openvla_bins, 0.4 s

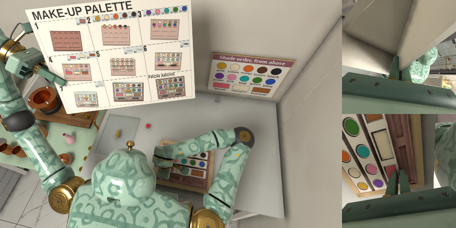R -18 256 900, 4 50 87, -20 85 -48, 6. L -325 -99 594, 80 49 34, 7 48 -87, 3. Base. Camera 935, -5 -52 -86

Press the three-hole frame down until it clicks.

162 124 122 125 129 128 47 128 128 128 128 128 128 0 128 128 128
